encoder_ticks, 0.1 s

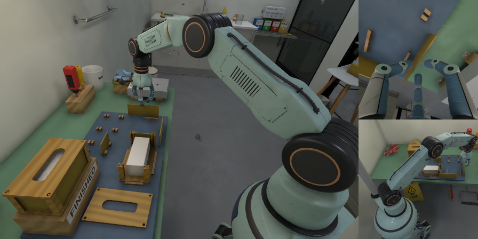R joints 10 53 55 1 65 42, 643 -114 102, 0 0 -100, 62 -79 0, 30, tips 0 -23 146, 20 12 147, -20 12 146. Torso joints 288. Base. Camera 63 403 572, 46 -66 -59, -78 -61 8
2160,2656,2671,2061,2783,2521,30,0,-23,146,20,12,147,-20,12,146,288,0,0,2048

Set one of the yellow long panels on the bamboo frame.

2160,2662,2672,2062,2776,2527,22,0,-19,146,16,10,147,-17,10,146,288,0,0,2048
